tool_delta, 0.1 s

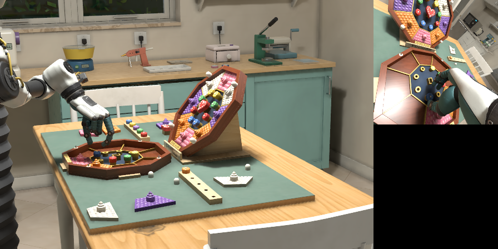R -269 470 1762, 0 100 0, 94 0 -35, 35, tips 15 21 124, 24 72 126, 6 71 125, -10 40 59, -21 39 54. Base. Camera 1331, 0 24 97, 100 2 0

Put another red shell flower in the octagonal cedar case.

R543505484500499497499t500501500i500500500m500501500r500501505l500500501 B500500500
